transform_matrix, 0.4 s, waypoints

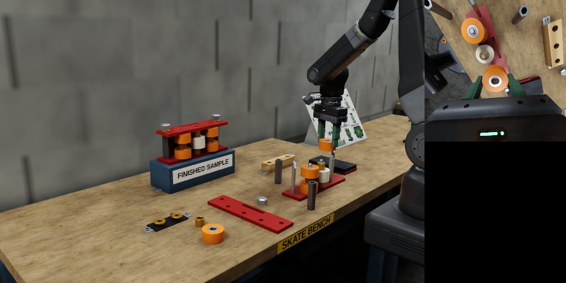R 428 -103 153, 0 0 -100, 96 -28 0, 55. Base. Camera -263 1031 504, 72 -64 -26, -67 -74 -1
matrix: 0.282 0.959 0.003 0.428 0.959 -0.282 0.002 -0.103 0.002 0.002 -1.000 0.153; gripper: 0.055
base: 0.000 0.000 0.000

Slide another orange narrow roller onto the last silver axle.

matrix: 0.215 0.977 0.002 0.415 0.977 -0.215 0.002 -0.115 0.003 0.002 -1.000 0.155; gripper: 0.045
